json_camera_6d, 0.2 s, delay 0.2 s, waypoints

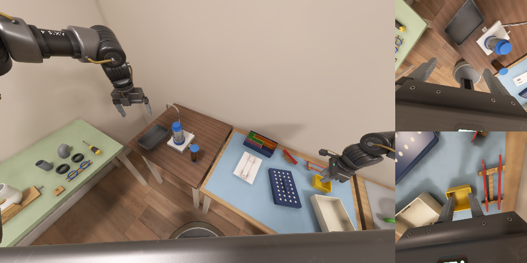R 631 227 660, 0 66 75, 53 -64 56, 33. L -281 -83 609, 0 66 75, 100 -3 2, 110. Base. Camera 714, 0 -66 -75
{"right": {"position": [0.631, 0.227, 0.660], "rotation": [-0.847, -0.397, 0.354, 0.532, -0.636, 0.559], "gripper": 0.033}, "left": {"position": [-0.281, -0.083, 0.609], "rotation": [-0.036, -0.752, 0.659, 0.999, -0.028, 0.023], "gripper": 0.110}, "base": [0.000, 0.000, 0.000]}

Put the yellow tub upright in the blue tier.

{"right": {"position": [0.644, 0.242, 0.653], "rotation": [-0.847, -0.397, 0.354, 0.532, -0.636, 0.559], "gripper": 0.033}, "left": {"position": [-0.281, -0.082, 0.610], "rotation": [-0.036, -0.752, 0.659, 0.999, -0.028, 0.023], "gripper": 0.110}, "base": [0.000, 0.000, 0.000]}
